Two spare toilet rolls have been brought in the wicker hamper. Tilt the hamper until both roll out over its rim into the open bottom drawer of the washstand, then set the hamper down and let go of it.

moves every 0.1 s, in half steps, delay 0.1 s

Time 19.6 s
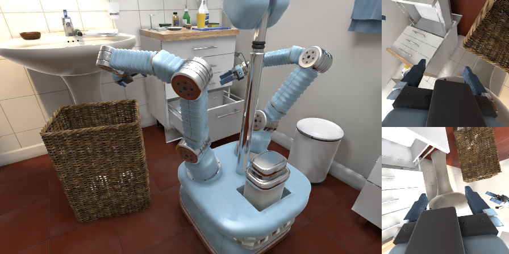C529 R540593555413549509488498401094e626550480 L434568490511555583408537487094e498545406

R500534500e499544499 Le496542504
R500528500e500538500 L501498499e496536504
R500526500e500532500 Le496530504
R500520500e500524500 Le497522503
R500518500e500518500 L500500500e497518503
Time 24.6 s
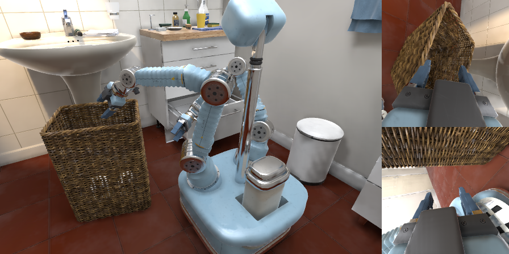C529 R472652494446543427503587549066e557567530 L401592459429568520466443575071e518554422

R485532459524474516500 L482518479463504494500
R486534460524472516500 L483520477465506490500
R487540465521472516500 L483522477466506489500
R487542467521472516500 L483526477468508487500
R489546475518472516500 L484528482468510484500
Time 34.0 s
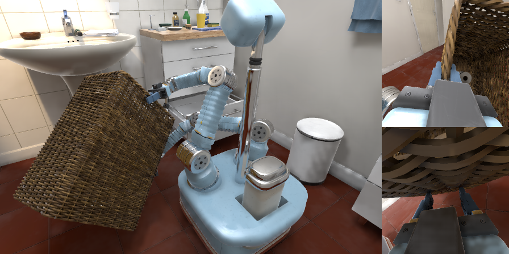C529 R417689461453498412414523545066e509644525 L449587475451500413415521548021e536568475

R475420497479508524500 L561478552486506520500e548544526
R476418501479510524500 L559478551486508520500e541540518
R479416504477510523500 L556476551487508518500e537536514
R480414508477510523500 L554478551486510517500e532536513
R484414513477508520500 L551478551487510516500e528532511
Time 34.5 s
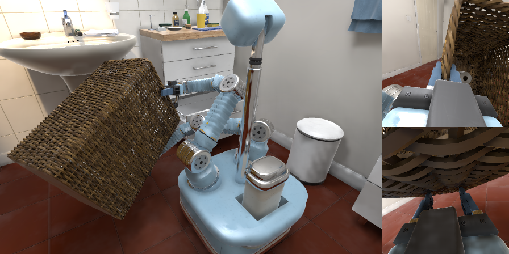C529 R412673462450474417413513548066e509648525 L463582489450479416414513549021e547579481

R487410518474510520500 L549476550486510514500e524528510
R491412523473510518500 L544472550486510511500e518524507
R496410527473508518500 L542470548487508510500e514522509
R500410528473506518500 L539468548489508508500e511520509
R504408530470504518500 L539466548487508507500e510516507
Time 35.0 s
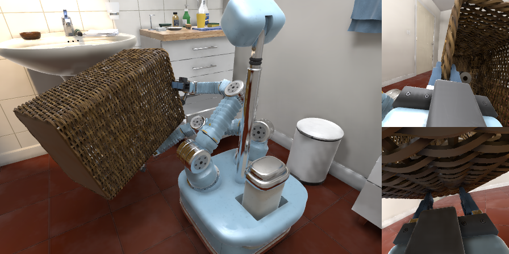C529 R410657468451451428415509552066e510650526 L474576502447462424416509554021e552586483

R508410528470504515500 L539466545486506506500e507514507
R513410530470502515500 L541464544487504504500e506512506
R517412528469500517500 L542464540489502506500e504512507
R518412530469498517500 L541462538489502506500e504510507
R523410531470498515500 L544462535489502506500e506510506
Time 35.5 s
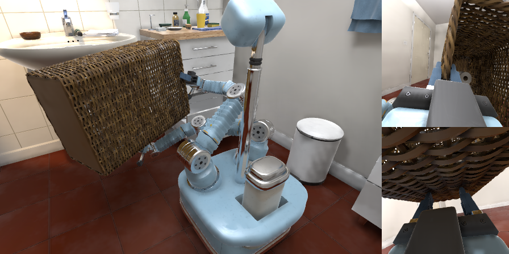C529 R413640476457430443415511552066e511651527 L484568514445451432419510558021e554589484

R525410531470496515500 L547462535489502506500e504510507
R528412531470494515500 L547462533489500506500e503510506
R528412531470492515500 L545460531490500504500e500510508
R531412534472492517500 L545460531490498504500e501512510
R531410534472492517500 L547460530490498507500e501512513
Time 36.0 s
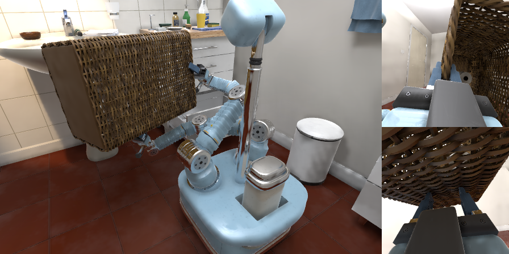C529 R419623484467414461413512547066e512650529 L495559524444442440422513561021e555591484

R534408534472492517500 L549462530489498508500e501514513
R534408534472492517500 L552464530489498508500e503518511
R538406538472492520500 L556466531487498510500e503520514
R540404537473492521500 L559468531487496513500e501518516
R540402537476494521500 L564476533487496516500e499516516
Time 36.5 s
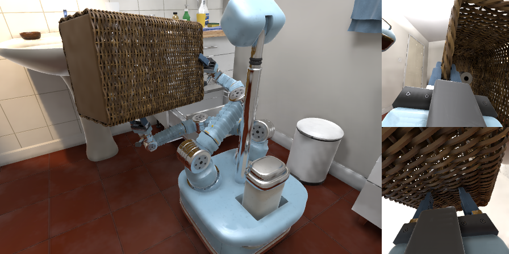C529 R427606493482403481409509541066e512647530 L509550534445434449424514564022e557595486

R542402537479494521500 L566480533486496517500e501520516
R544404538482496521500 L566486530486496517500e506526511
R542402537483496520500 L565488528484496518500e508528511
R538402533486500520500 L559490526486494520500e504520510
R535404530489502517500 L551490523489494520500e499512510
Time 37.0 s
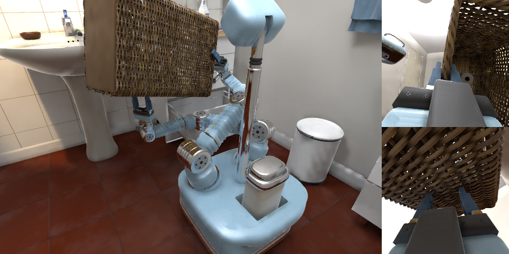C529 R436586502499400498408500539066e511641531 L526547544453421460425512566022e559600488

R530414521493502516500 L538490516493492518500e494506511
R525426517496502513500 L527490510496492516500e493504510
R518440510497502508500 L514490506499492513500e491504511
R516452507497502506500 L507490501500492508500e491502508
R511466503499502504500 L500490497e491502508
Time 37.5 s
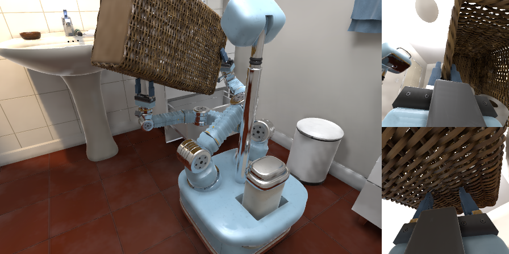C529 R441572506508400504409494541066e511635530 L536547549462413468425509565023e559601488

R510476501 L496490493504492504500e493502510
Le493502510
hold
hold
hold
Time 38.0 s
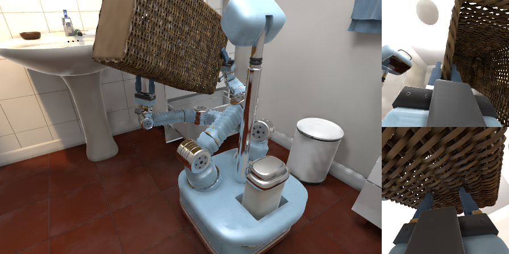C529 R441571507509401505409494542066e511634530 L536547550463413468425508565023e559601488

hold
hold
hold
L492492491
hold
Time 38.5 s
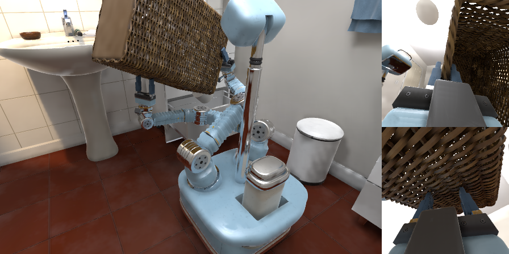C529 R441571507509401504409494542066e511634530 L536546550463413468425508565023e559601488

hold
hold
hold
hold
hold
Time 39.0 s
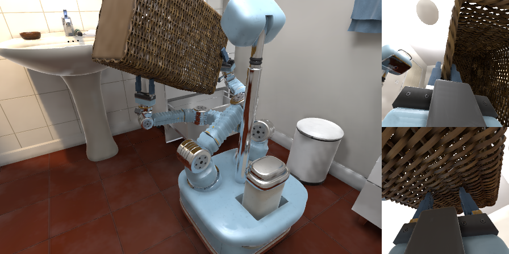C529 R441571507509401504409494542066e511634530 L536547550463413468425508565023e559601488

hold
hold
hold
hold
R503494497503500500500 L486492489506492500500
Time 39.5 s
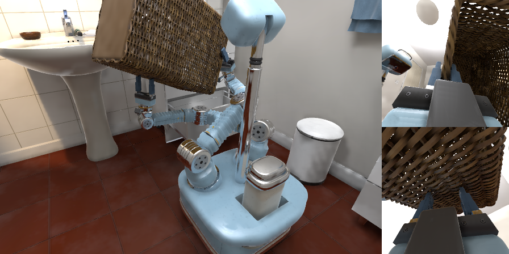C529 R441571507509401504409494542066e511634530 L536547550463413468425508565023e559601488

R499510493503498497500 L476494484508492497500
R493532487504496493500 L463496477510490490500
R486546483507494490500 L452496472513490487500
R480554477510494487500 L442496465513490484500e486478500
R476552473511494486500 L438498463513490484500e483472497
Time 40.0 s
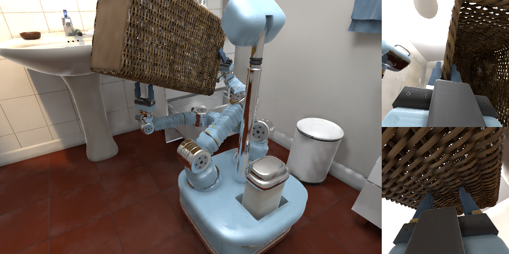C529 R438582504502400501408498539066e511640531 L530547546456419462425510565023e557598488

R473552470516496484500 L432500460514488486500e482472496
R472552469517498483500 L429502460514488486500e482474499
R469552466518500482500 L427506457514488486500e482474499
R469550466520502483500 L429510457514488489500e482476499
R468548465521504484500 L434516456513488490500e484480499
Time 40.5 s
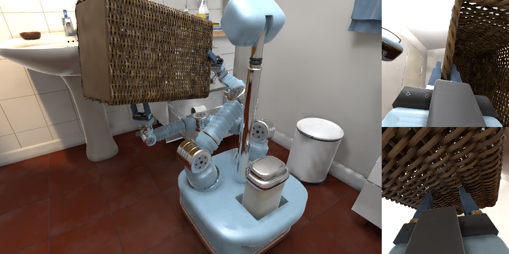C529 R430600495487402487408508538066e512647530 L514549537447430452424514564023e554590485

R469548466523506486500 L438522457513488490500e489486500
R472544466524506485500 L445526459511488494500e492492500
R473544467524506485500 L449530460510488493500e494496503
R472544469524506485500 L453532462510490493500e504510504
R473542470524506487500 L455532463510490493500
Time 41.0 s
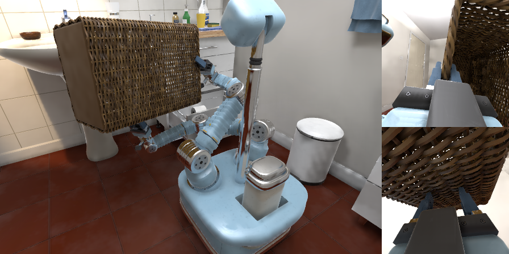C529 R422617487473409468411512543066e511650529 L499556527445439443422513561022e553588484

R473542470524506487500 L459534465510490496500
R475542469524506485500 L460532463508490494500
R475542469524506485500 L462532462510490493500
R475542469523504486500 L465530462510490493500
R475542469523502486500 L465532462511490494500
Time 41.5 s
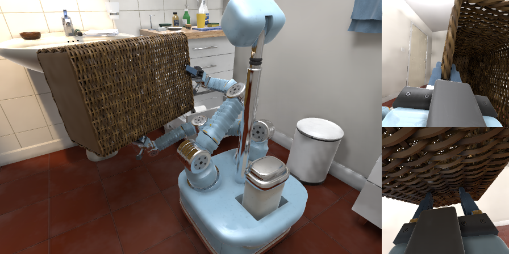C529 R416633479461423450414511549066e511651527 L487565518445447436420511560022e553587483

R476544470524502485500 L466532460510490493500
R479542470523502486500 L470528462510492493500e489490503
R483538472520502486500 L473526465510492493500e487488501
R487528476516502490500 L480520472507494493500e490490501
R492514483510502493500 L490512482506496494500e494494503
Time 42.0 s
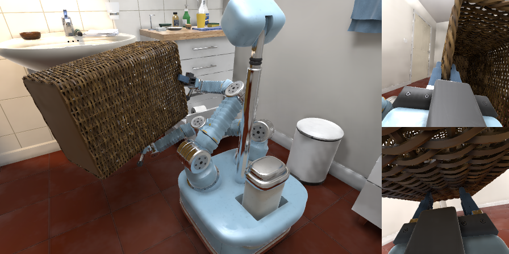C529 R411648472454440435415509552066e510651526 L478573508446456428418509556021e551585483

R494498489504500496500 L497504492e496498501
R497488494500500497500 Le499500501
hold
R499484499
R499486496 L503498500
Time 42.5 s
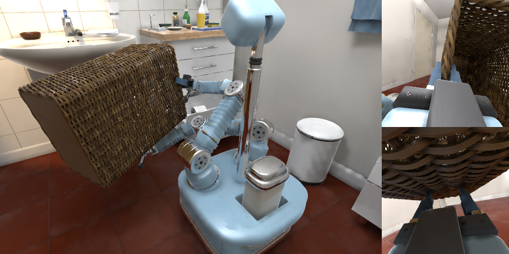C529 R411650471452444433415509552066e510650526 L477574506447457427417509555021e551584482

R497494492500500497500 L499502493503498497500
R497506486506498494500 L493508484506496494500
R496524479513496490500 L483514472510494493500
R496536473516496487500 L476520462511492489500e483484497
R499546470518494484500 L469522455513492487500e480476494
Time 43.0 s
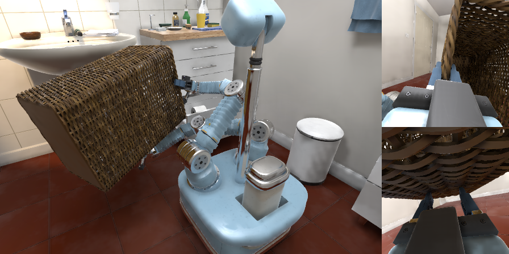C529 R410656468451452427415509552066e510650525 L473577501447462424416508554021e550582481

R503550469518492482500 L465522453513492484500e476474493
R506552472518492479500 L461518452516492482500e479476493
R509554475517492480500 L458518452514494480500e490488496
R511552480516492479500 L455514455516496479500e486484494
R514552483516492476500 L453514456516498479500e473472487
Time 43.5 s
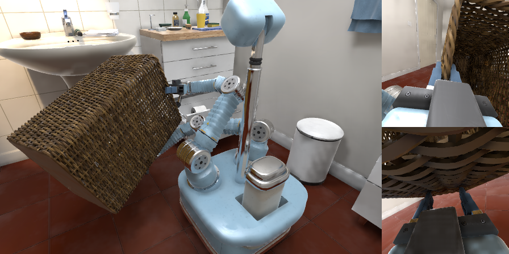C529 R412673462450475417413513548066e509647525 L462583487450480416413513548021e545577480

R517550489516494476500 L451514459517498477500e463462480
R517550492516494476500 L448516456517498477500e458458477
R520546494513496476500 L448514456518500476500e455458474
R521538496511496475500 L448510456517500475500e452456469
R523526497513496473500 L449502455517500475500e451456462
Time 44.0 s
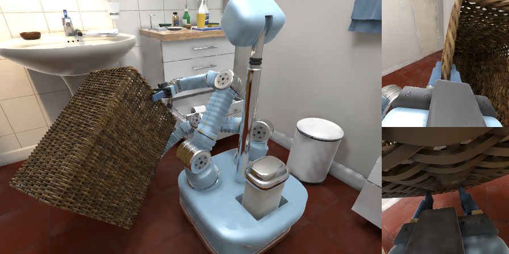C529 R417689461452499412415524546066e509642527 L448588474451502413415523548021e535567473

R523514497513494473500 L448494450518502476500e446456452
R523500500510496473500 L448484448518502476500e446456443
R524492501510498473500 L448478448520504477500e446460438
R528482503509498472500 L449472446521506476500
R531476503507500473500e503432492 L451470448520506477500
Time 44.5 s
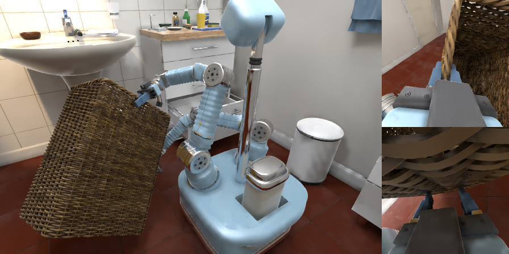C529 R424693463458521412420538547066e510628528 L434587459453526416422532553021e522556458

R530470504504502473500e507434493 L451468448520506477500
R531468506503502475500 L452470449520506477500
R533466507501504476500 L453472450520506477500
R534466509503504477500 L452476452521506479500
R533466510503506477500 L453482453518504479500
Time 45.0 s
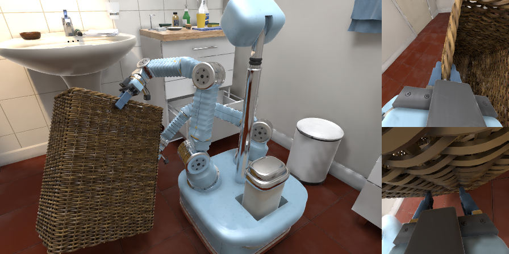C529 R433686466462534414432553551066e514611527 L420583444458550425432537563021e511552443

R533466510501506479500 L453486453518504479500
R533466510503506480500 L455492452518502479500
R533466510504508482500 L455494452517502480500
R531466509506508483500 L456500453517502480500
R530468510506508486500 L459498459514502483500
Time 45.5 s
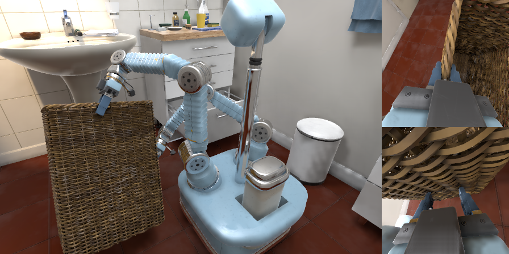C529 R441678469463544418446562557066e521596526 L408585431469571436441538571021e497551435

R524480507504504487500 L472494472510500490500
R521492507503502489500 L486488483503500497500
R535500518503502489500 L493486490500500503500
R556502534501502487500e524476507 L494486492
R571508545500502486500e530474513 L496486493
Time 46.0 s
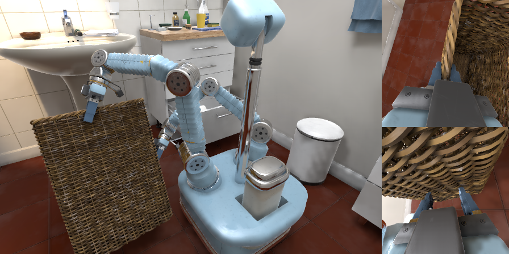C529 R448675473465551421455565562066e526588526 L402588424475577440444539573021e492551433

R578510544500502483500 L497488492503502500500
R582506526499504479500 L500494486501504496500
R581502507497504477500 L506500475497506494500
R557500497496504482500 L518516459496504496500
R531500497496504487500 L528528449499502496500
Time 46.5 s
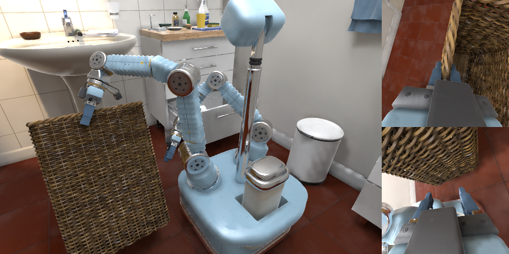C529 R467677480471555422469572562066e534581528 L401590419474577442448540575021e495551433

R513500499 L530528456
L527520468506498494500
R503498500499502499500 L527510468508498497500
L530506462511498500500
L538498451510496504500
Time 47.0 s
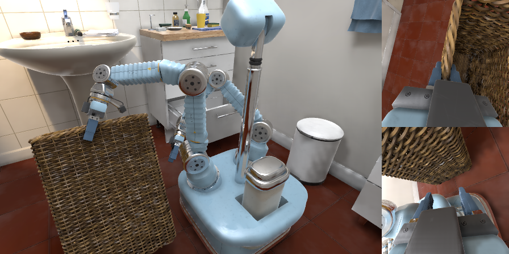C529 R470677480472555421474575561066e535581529 L408599408474579444450538578021e504551432

R501498499 L544496439508496506500
L550496431511496506500e548504500
R501498499499502499500 L550502431513496504500e545506497
L551506432514496506500e542508492
L551506432513496507500e541512485
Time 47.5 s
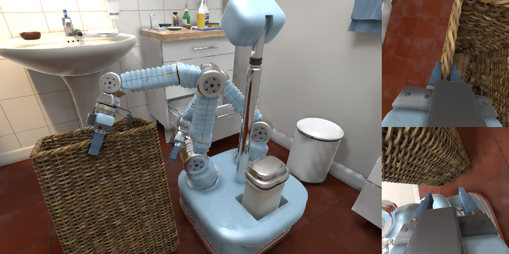C529 R470677479472555421475575561066e534581529 L419602391469582452448527581021e517553431

L551508432513496507500e540512480
L550510431513496507500
L548512432513496507500
R503498500501502499500 L548514432513498507500
L548518432514498509500
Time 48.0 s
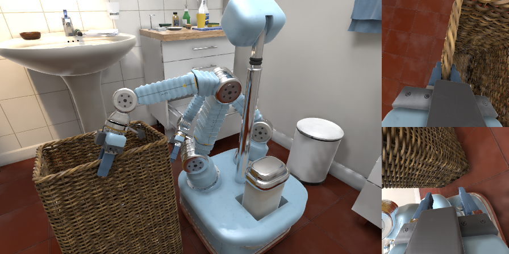C529 R470677479472555421475575561066e535581529 L431608373463584461445514582021e528557425

L547520434514498509500
L545522438513500507500
L543522444513500507500
L534516458510500507500
L524508470507500504500
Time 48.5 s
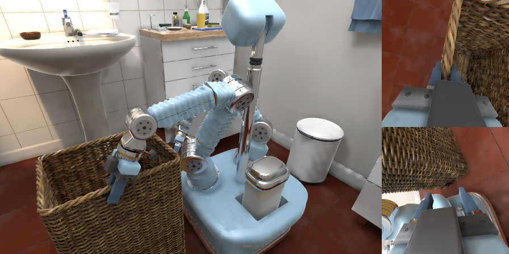C529 R470677479472555422476575562066e535581529 L442617357458585469444502583021e535561416

L514498486
L507492496
hold
hold
L500496500500506503540
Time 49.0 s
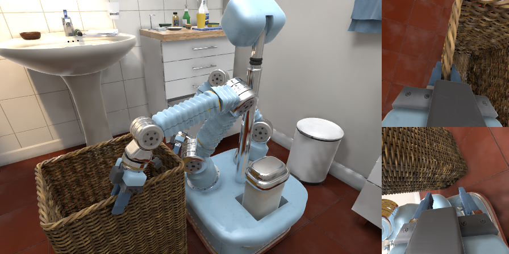C529 R470677479472555422476575562066e535581529 L444619354458586470442500582021e535562416

L500496500500506503540
L503496503500504503540
L503498503500502500527
L501500501
hold
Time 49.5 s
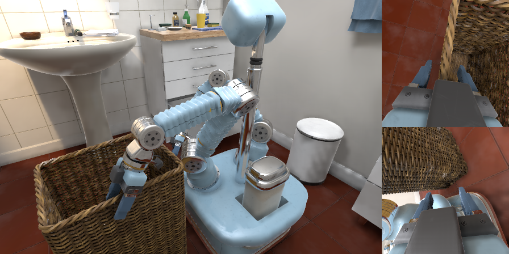C529 R470677479472555422476575561066e535581528 L444619354457585471444500583065e536562415

Le507508490
R500496500 Le514516477
Le520520469
L504490501
L511484506
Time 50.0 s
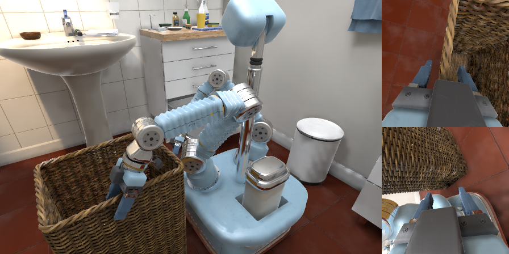C529 R470677479472555422476575562066e534581528 L444618354457585471444500583065e539565411

L521468513
L532454521e532514516
L544440527e540518523
L552432533
L556424537
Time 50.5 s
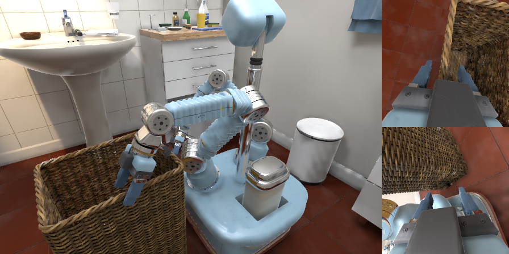C529 R470677479472555422476575561066e535581528 L453607360457585471444500583065e547568416

L561418538e538520524
L559422537e537526509
L555426535e530524499
L544442527e520518497
L531456520
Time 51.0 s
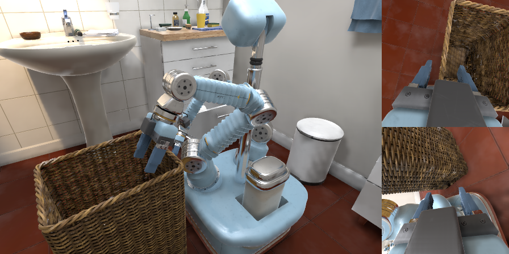C529 R470677479472555422476575561066e535581528 L467588370457585470444500583065e556574420

L520474511
hold
hold
hold
hold
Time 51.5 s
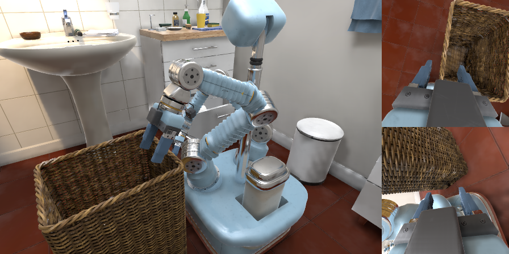C529 R470677479472555422476575561066e535581528 L469586371457585471444500583065e556574420

hold
hold
L500498500
hold
L501498499
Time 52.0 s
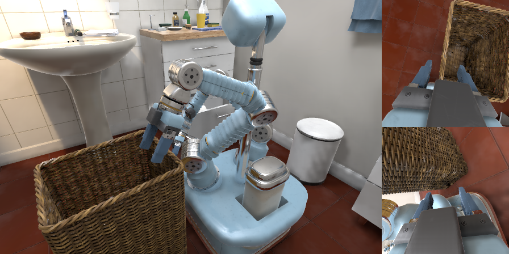C529 R470677479472555422476575561066e535581528 L469586371457585471444500583065e556574420

L501498499
done
